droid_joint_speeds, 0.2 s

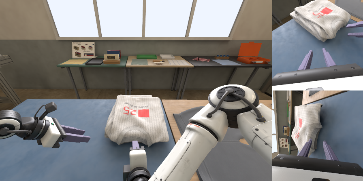R joints 92 2 -121 128 -150 98 41, 410 3 59, 79 7 -60, -60 -6 -80, 50. L joints 105 78 -119 122 -90 39 0, 462 239 85, 41 -46 -79, -67 -74 8, 45. Torso joints 323. Base. Head 0 31. Camera 160 0 515, 85 0 -52, 0 -100 0

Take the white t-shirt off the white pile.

[0.09, -0.27, -0.01, -0.16, 0.10, -0.03, 0.07, 0.61, -0.06, 0.00, 0.07, -0.30, 0.77, 0.05, -0.14, 0.68, -0.009, 0.000, 0.000, 0.00, 0.00, 0.00]
